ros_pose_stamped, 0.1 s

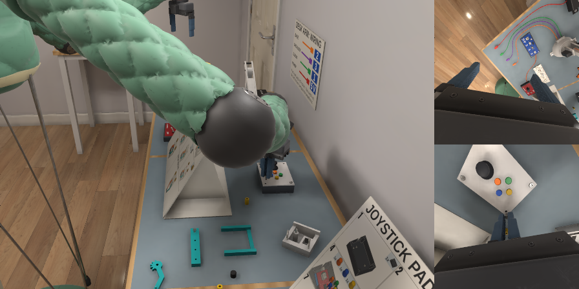R 609 -486 871, 0 0 -100, 21 -98 0, 7. L 906 236 1119, 2 1 -100, 0 -100 -1, 110. Base. Camera -167 -1056 1503, 62 62 -49, 71 -70 0
right_pose: {position: {x: 0.6087, y: -0.4856, z: 0.8711}, orientation: {x: 0.995, y: 0.103, z: 0.000, w: 0.002}}
right_gripper: {position: 0.0073}
left_pose: {position: {x: 0.9057, y: 0.2356, z: 1.1192}, orientation: {x: -1.000, y: 0.001, z: -0.008, w: 0.003}}
left_gripper: {position: 0.1100}
base: {forward: 0.0000, left: 0.0000, turn_left: 0.000}

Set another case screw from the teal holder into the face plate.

right_pose: {position: {x: 0.6080, y: -0.4852, z: 0.8684}, orientation: {x: 0.995, y: 0.102, z: 0.000, w: 0.002}}
right_gripper: {position: 0.0004}
left_pose: {position: {x: 0.9058, y: 0.2356, z: 1.1190}, orientation: {x: -1.000, y: 0.001, z: -0.008, w: 0.003}}
